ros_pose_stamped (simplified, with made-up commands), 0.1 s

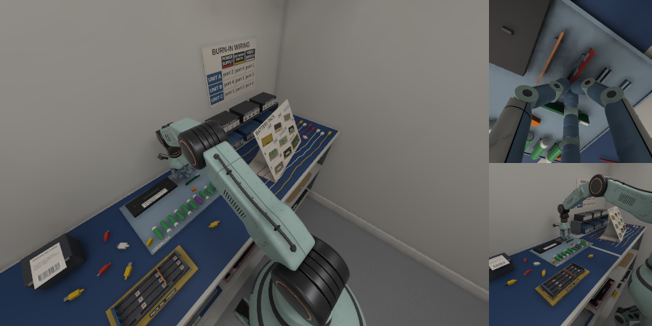R 642 -67 31, 1 -1 -100, 3 -100 1, 0, tips 0 -9 147, 6 5 146, -6 5 147. Base. Camera 26 149 680, 47 -53 -70, -75 -66 0
pose: {position: {x: 0.6415, y: -0.0666, z: 0.0308}, orientation: {x: 1.000, y: 0.014, z: 0.004, w: 0.004}}
gripper: {position: 0.0004}
thumb: {thumb_x: 0.0000, thumb_y: -0.0090, thumb_z: 0.1469}
index: {index_x: 0.0063, index_y: 0.0048, index_z: 0.1464}
middle: {middle_x: -0.0060, middle_y: 0.0047, middle_z: 0.1466}
base: {forward: 0.0000, left: 0.0000, turn_left: 0.000}

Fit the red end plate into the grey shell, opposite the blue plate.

pose: {position: {x: 0.6415, y: -0.0666, z: 0.0378}, orientation: {x: 1.000, y: 0.014, z: 0.004, w: 0.004}}
gripper: {position: 0.0000}
thumb: {thumb_x: 0.0000, thumb_y: 0.0003, thumb_z: 0.1423}
index: {index_x: -0.0030, index_y: -0.0021, index_z: 0.1406}
middle: {middle_x: 0.0040, middle_y: -0.0032, middle_z: 0.1401}
base: {forward: 0.0000, left: 0.0001, turn_left: 0.000}
